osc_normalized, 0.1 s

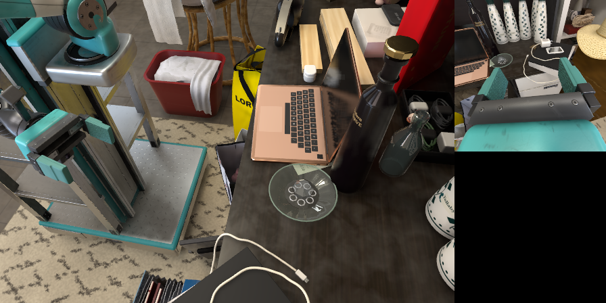R 390 -416 974, 97 -23 -7, -22 -97 13, 94. Camera 725 -684 1374, -18 60 -78, 98 21 -7

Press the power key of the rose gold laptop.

[0.000, 0.000, 0.001, 0.000, -0.001, 0.000, -0.15]
